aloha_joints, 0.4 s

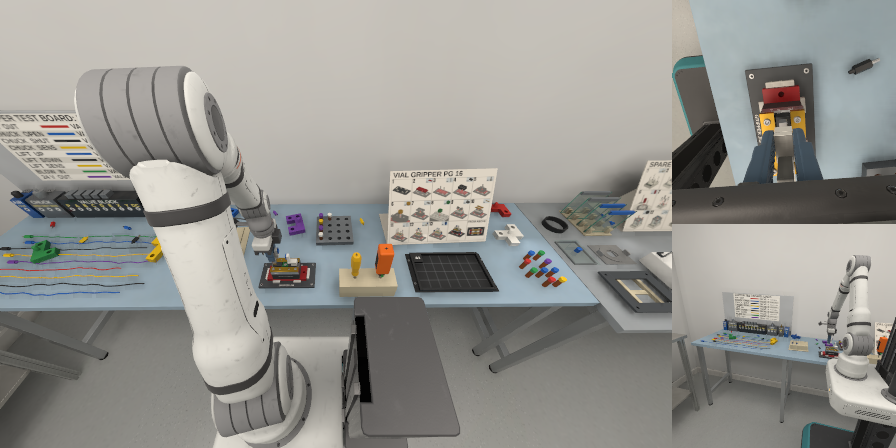R joints 78 18 130 -1 32 -77, 136 -378 127, -1 0 -100, 0 -100 0, 17. Torso joints 525. Base. Head -90 46. Camera -77 70 737, 0 -70 -72, -100 0 0
[1.366, 0.311, 2.272, -0.016, 0.561, -1.351, 0.16, 0.525, 0.000, 0.000, 0.000, -1.571, 0.800]

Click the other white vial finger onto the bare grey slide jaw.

[1.366, 0.356, 2.282, -0.018, 0.506, -1.349, 0.00, 0.525, 0.000, 0.000, 0.000, -1.569, 0.800]
